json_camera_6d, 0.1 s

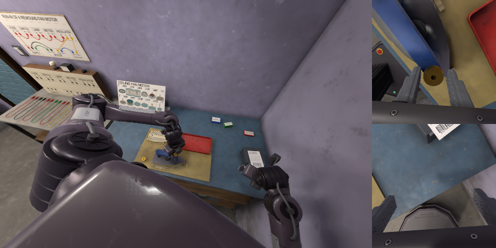R 306 244 575, 20 37 91, 81 46 -37, 110. L -61 179 749, 0 63 78, 77 -50 40, 36. Head 36 51. Camera 838, 0 -63 -78
{"right": {"position": [0.306, 0.244, 0.575], "rotation": [0.552, -0.807, 0.208, 0.809, 0.458, -0.368], "gripper": 0.110}, "left": {"position": [-0.061, 0.179, 0.749], "rotation": [-0.638, -0.598, 0.485, 0.770, -0.498, 0.398], "gripper": 0.036}, "head": [0.629, 0.891]}

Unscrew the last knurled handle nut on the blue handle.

{"right": {"position": [0.306, 0.244, 0.575], "rotation": [0.552, -0.807, 0.209, 0.809, 0.458, -0.368], "gripper": 0.110}, "left": {"position": [-0.061, 0.180, 0.749], "rotation": [-0.201, -0.765, 0.611, 0.980, -0.161, 0.122], "gripper": 0.036}, "head": [0.627, 0.892]}
